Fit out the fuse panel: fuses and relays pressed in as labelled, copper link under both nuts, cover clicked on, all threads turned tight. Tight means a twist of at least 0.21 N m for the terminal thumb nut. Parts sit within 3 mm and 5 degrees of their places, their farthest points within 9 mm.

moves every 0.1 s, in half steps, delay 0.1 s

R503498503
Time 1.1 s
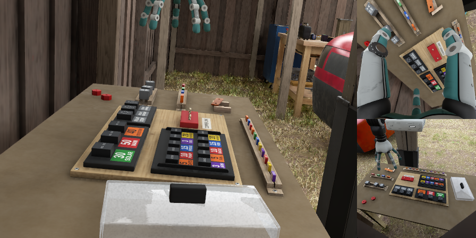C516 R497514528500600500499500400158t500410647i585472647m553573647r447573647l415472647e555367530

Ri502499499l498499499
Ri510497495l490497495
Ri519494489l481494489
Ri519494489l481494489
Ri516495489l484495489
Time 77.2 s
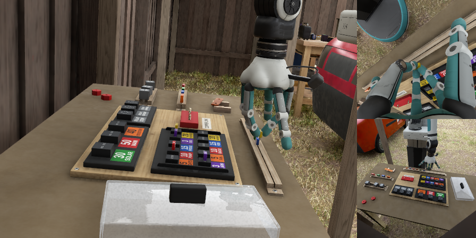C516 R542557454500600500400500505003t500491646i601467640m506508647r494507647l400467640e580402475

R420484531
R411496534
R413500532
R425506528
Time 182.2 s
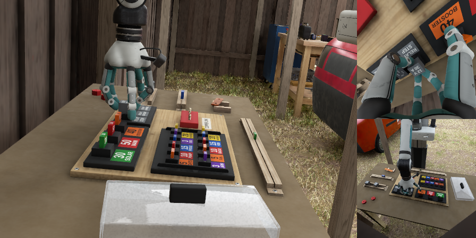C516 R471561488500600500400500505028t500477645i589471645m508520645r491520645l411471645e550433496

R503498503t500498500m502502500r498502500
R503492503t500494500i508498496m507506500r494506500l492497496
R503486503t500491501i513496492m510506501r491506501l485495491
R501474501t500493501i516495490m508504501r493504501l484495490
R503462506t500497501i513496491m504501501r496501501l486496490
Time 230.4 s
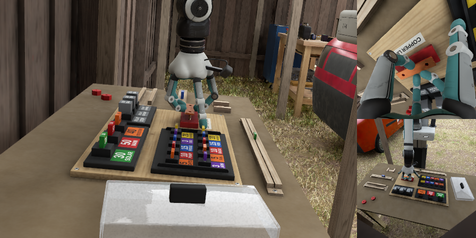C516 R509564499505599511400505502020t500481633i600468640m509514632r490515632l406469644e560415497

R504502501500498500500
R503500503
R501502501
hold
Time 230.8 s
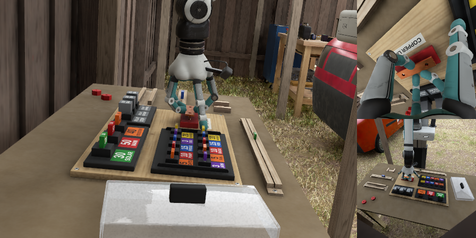C516 R509565499505599511400505502020t500481633i600468640m510514633r488514633l406469644e559416497

R501502501
R501504501r500492495
R501506501
R501504501
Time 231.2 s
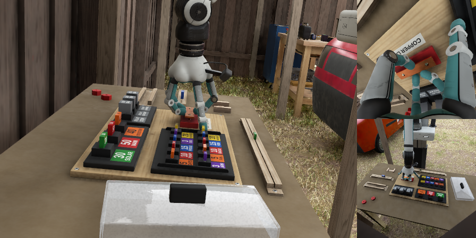C516 R509566499505599511400505502021t500481633i600467640m510514633r488514633l406469644e559417497

hold
hold
R501502501499500501500
R501504501496500501500t500509493m502496499r501493497
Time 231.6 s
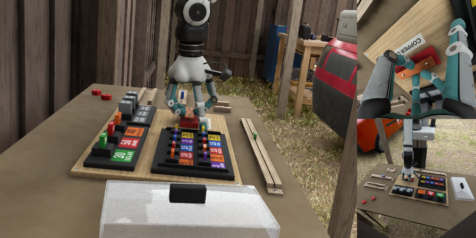C516 R509566499505599509400505502021t500481633i599467640m510514633r488514633l406469644e559417498

R501504501494500503500t500508493i499501500r501494497
R501502501493500501500m503497499
R501502504494500500500i499501501
R500500503494500500500t500507494i495502503r501495497
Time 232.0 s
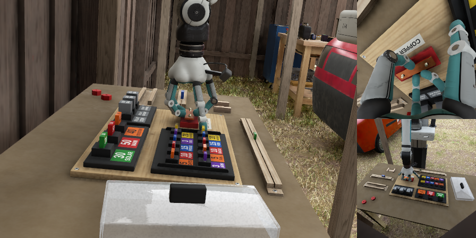C516 R509567499505600504400505501021t500481633i598468641m511514633r488515633l406469644e558417499

R501498501
Rt500507495i499500501
Ri499500501m501497499
hold
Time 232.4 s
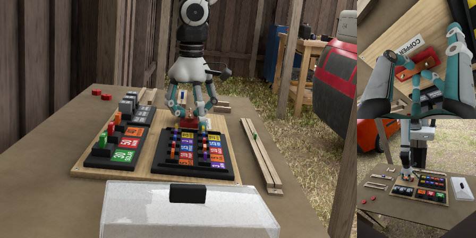C516 R509567499505600502400505501021t500481632i596469642m511514633r488515633l406469644e558417500

Rt500505496i500500499m501498499r500496498l496499497
Rt500502499m500499500r500499500l499500499
Rt500499500i501500499m501500500r500501500l499500500
Ri504499498m501501500
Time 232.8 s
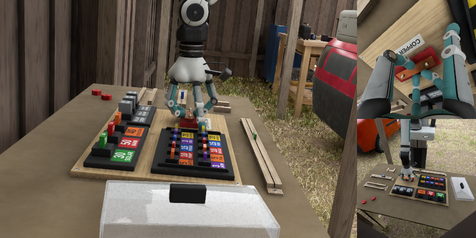C516 R509567499505600503400505501022t500481633i593470645m511515633r488515633l408470645e558417500

Rt500498500r499501500
Ri504499497m501502500r499502500
Rt500497500i507498495m503504500r498503500l495498497
Rt500495500i507498495m503506500r497505500l490497493
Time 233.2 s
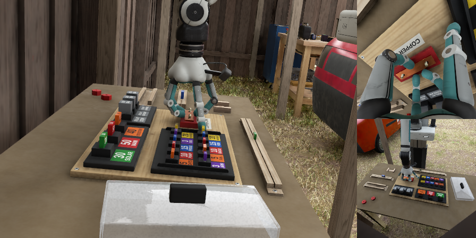C516 R509567499505600503400505501026t500479633i594470644m513516633r487516633l405469643e558417500

Ri515495489l491497494
Ri513495490m501503499l489496491
Ri510496492l490497492
Ri505498496
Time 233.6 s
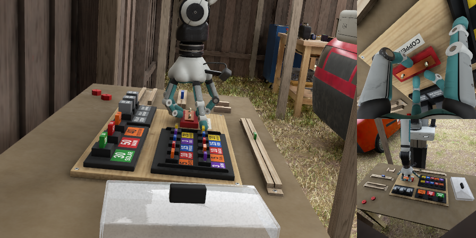C516 R509567499505600503400505501035t500474633i604466637m515521633r485520633l394466636e558417500

Ri510497491l493498494
Ri509497492l496499496
R501496501i507498494l497499497
R501494501
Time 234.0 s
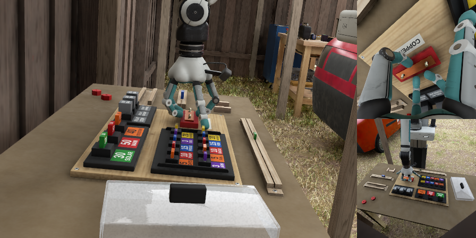C516 R509567499505600503400505501035t500474633i611464631m515521632r485521633l389464631e559417500

R501490501
R503480503
R503466503
R501450501
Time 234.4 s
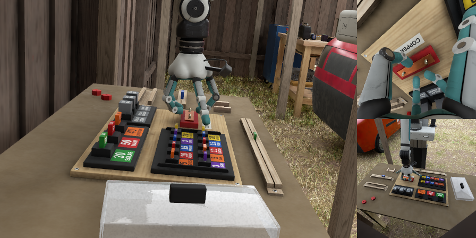C516 R509563499504600503400504501035t500474633i613463629m515521632r485521633l388464630e561414500

R501442501
R501442501
R503450503
R503470503
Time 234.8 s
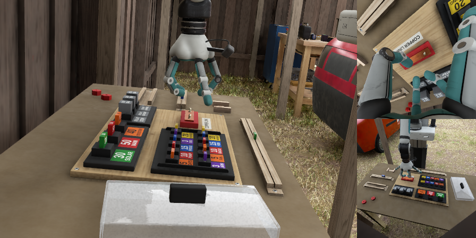C516 R509552499504600503400504501035t500474633i613463629m515521632r485521633l388464629e567407500

R501488501
hold
hold
Rm501500501
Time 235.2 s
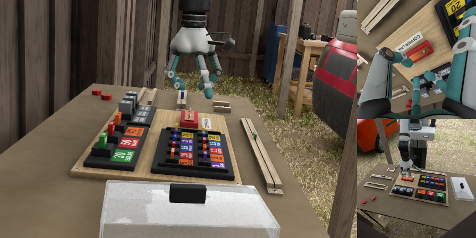C516 R509550499505600503400505501035t500474633i613463629m515521632r485521633l388464629e568406500

Rt500493506i496501503m505506506r496506506l503501503
Rt500477514i488504510m516522516r484522515l512503510
Rt500451516i479507515m527537516r473538516l521507515
Rt500447509i477508514m532544508r468545508l524507515
Rm523531500r477532500l518506509
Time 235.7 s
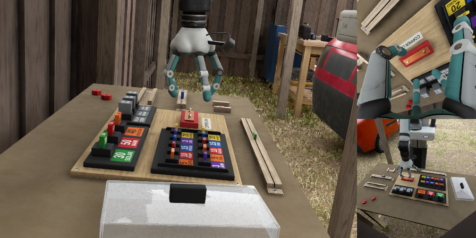C516 R509551499505600503400505501118t500432650i595469642m539553650r461554650l405469643e568406500

Rt500478496m514520496r486519496
hold
Rm503504499
Rt500499500
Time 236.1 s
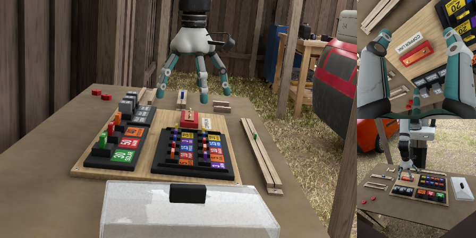C516 R509551499505600503400505501158t500410646i587472646m553572646r448572647l415472646e568406500

B502498500
B510492500
B521483500
B532474500
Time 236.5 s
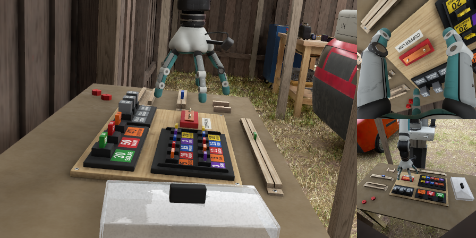C516 R506550502504600503400504501158t500410647i586472646m553573647r447572647l415472646e564406504

B536470501
B535471501
B527478500
B514488500
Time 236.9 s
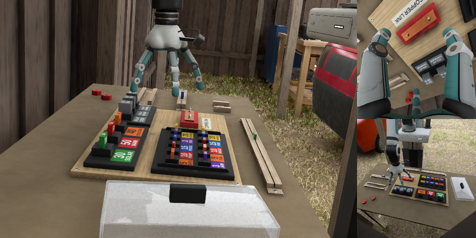C516 R490551515505600502400505501158t500410647i586472646m553573647r447572646l415472646e549406515

hold
hold
hold
hold
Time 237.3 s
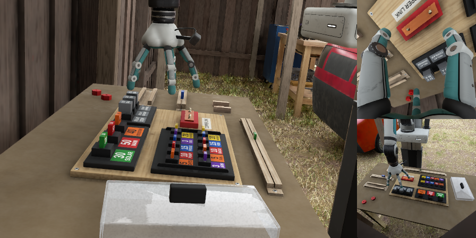C516 R491550514504600503400504501158t500410647i586472646m553573647r447572646l415472646e549406516

hold
hold
hold
hold
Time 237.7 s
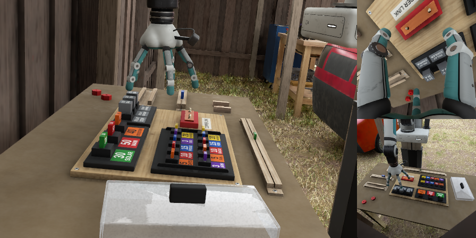C516 R490551515505600503400505501158t500410647i586472646m553573647r447572646l415472646e549406516

hold
hold
R497498506500484500500t500502500i497501500m499498500r501498500l503501500
R492498511499468501500t500505500i494502500m497496500r504495500l506502500
R487498519497462500500t500509500i491503500m495493500r505493500l509503500
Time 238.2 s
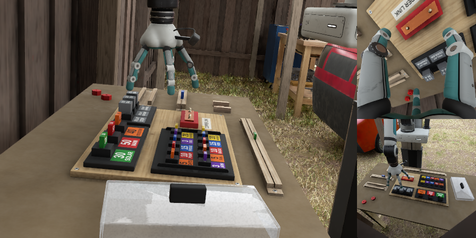C516 R490550515504600503400505493158t500411647i585473646m552572647r448571647l416473647e549406517

R485500521497464500500t500510500i490503500m494492500r506492500l510503500
R479500524499464501500t500509500i490503500m493491500r506492500l510503500
R476498527499462501500t500507500i490503500m493491500r507491500l510503500
R473498530500462500500t500506500i489503500m493491500r507491500l511503500
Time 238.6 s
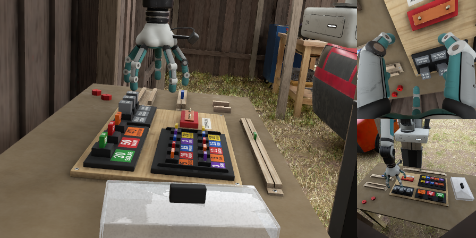C516 R486551520503600502406504466137t500423647i573476647m545562647r455562647l428477647e547408519

R469498534500462500500t500506500i489504500m494491500r507491500l511504500
R468498536499462501500t500506500i488504500m494491500r507491500l511504500
R466498537499464501500t500507500i489504500m493491500r507490500l511504500
R466500537499464501500t500508500i489504500m493491500r507490500l511504500
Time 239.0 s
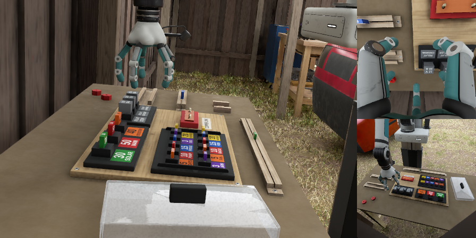C516 R479551527503600502419503441115t500430647i560481646m538551647r463551647l441481647e544412523

R465500539499462501500t500509500i489504500m493491500r507490500l511504500
R465498539499462501500t500509500i489504500m493491500r507490500l511504500
R466498537500462500500t500509500i489503500m493490500r507490500l512503500
R466498537500464500500t500509500i489503500m493490500r507490500l512503500
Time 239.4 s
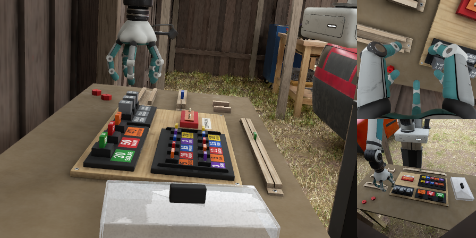C516 R471551534502600502439502421090t500441647i547485647m530541647r471540647l453485647e541416527

R466498537499464501500t500510500i489503500m493490500r507490500l512503500
R466498537499462501500t500510500i489504500m493490500r507490500l511504500
R465498539499462501500t500511500i489504500m493490500r507491500l511504500
R466500537499462501500t500511500i494502500m496495500r503495500l505502500
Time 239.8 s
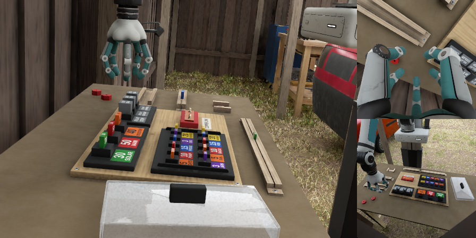C516 R463551542501600501463502407064t500453647i535489647m522530647r479529647l466489647e538421531

R466500537499462501500t500512500i495501500m496495500r503496500l505502500
R466500537499462501500t500511500i496501500
R466502537499464501500t500502499i498501499m498497499r502498499l502501499
R469512534500464500500t500510496i485505494m491488494r509488494l514504494
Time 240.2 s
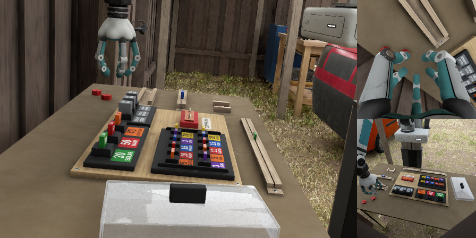C516 R455551550500600500490500401046t500466647i529491647m517524647r483524647l472491647e534427535

R475524529500464500500t500503500i499500500m500499500r500499500l501500500
R483540520499472501500t500504499i496501499m497496498r503496498l504501499
R492552511499484501500t500512495i485505492m491488492r509488492l515505492
R499550504t500501501i504499502m503504502r497504502l496499502
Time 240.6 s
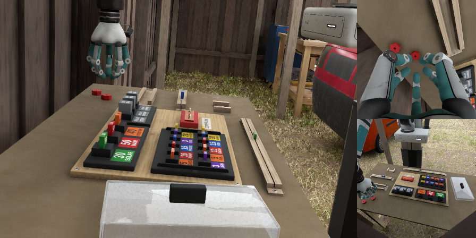C516 R450558555501600500513499401035t500471646i523492645m514519645r486519645l477493645e531437537

R500538500501498501500t500499502m504506503
R500520500
R503508500i506498502m504505502r496505502l494498502
hold
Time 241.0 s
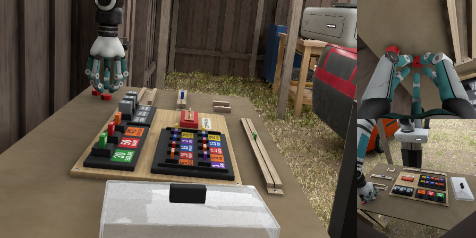C516 R450565556500600500515500401039t500472647i526492647m516522646r484522647l474492647e529441538

hold
hold
R501508499
R504518496
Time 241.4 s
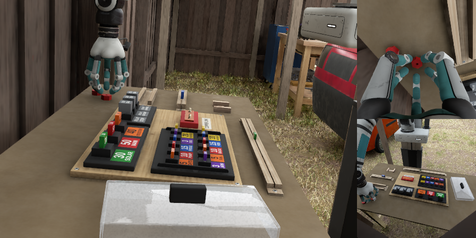C516 R450566556500600500514500401041t500472647i527491647m517523647r483523647l473491647e529441538

R504520496
R504516499
R501510501
R501504501
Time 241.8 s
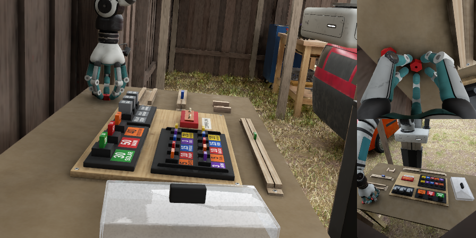C516 R450570555500600500514500401041t500472647i527491647m517523647r483523647l473491647e528444538

hold
R503500500
hold
hold
hold
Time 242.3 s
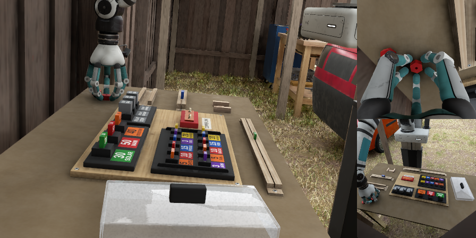C516 R450570555500600500514500401041t500472647i527491647m517523647r483523647l473491647e528444538

Rt500504500i497501500m498497500r502497500l504501500
R503498500499502501500t500506500i495502500m497496500r503496500l505502500
Rm497496500r503496500l505502500
R501498501500500500500t500506500i495502500m497496500r503496500l505502500
Rt500505500i495501500m497496500r503496500l505502500
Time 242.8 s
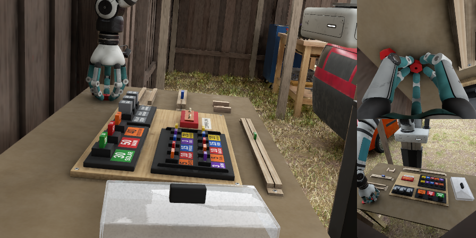C516 R450570555500600500514500401031t500478647i523493647m514519647r486519647l478493647e528444538

Rt500505500i495501500m497496500r503496500l506502500
Rt500501500i495502500m499499500r504495500l506502500
R503498500t500503498i496501498m497496498r503497498l504501498
R503494500t500508496i490503494m493490494r506491494l510503494
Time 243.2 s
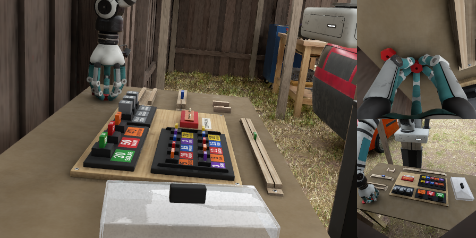C516 R450570555500600500514500401026t500480647i520494648m513518648r488517648l481494648e528444538

R503488500t500513493i484505490m489485490r510487490l516505490
R503472500t500510495i487505492m491488492r508489492l513504492
R503456500i488505493r508490493l512504493
R503434500
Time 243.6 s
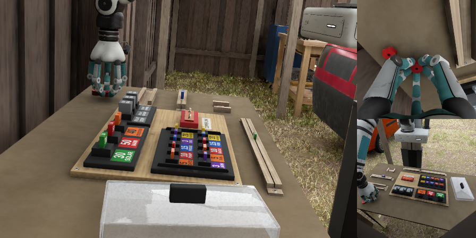C516 R450565555500600500514500401024t500481646i519494646m512517647r488516646l482494646e529440537

R508422497500496500500i487505493m491488492l513504493
R524430484500484500500
R541450470500472500500t500510495m491487492r509489493
R553474460500464500500i486505493l514504492
